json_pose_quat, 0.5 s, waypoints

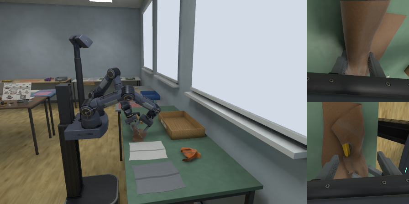R 451 -148 74, -59 15 -79, -80 -1 60, 80. L 419 -59 31, 34 -29 -90, 94 1 35, 40. Base. Camera 312 -1622 688, 17 95 -25, 99 -17 0
{"right": {"position": [0.451, -0.148, 0.074], "rotation": [0.173, 0.655, -0.684, -0.272], "gripper": 0.080}, "left": {"position": [0.419, -0.059, 0.031], "rotation": [0.227, 0.703, 0.674, 0.025], "gripper": 0.040}, "base": [0.000, 0.000, 0.000]}

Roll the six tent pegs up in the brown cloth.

{"right": {"position": [0.443, -0.153, 0.076], "rotation": [0.107, 0.677, -0.697, -0.210]}, "left": {"position": [0.418, -0.058, 0.028], "rotation": [0.194, 0.702, 0.686, -0.014], "gripper": 0.037}}
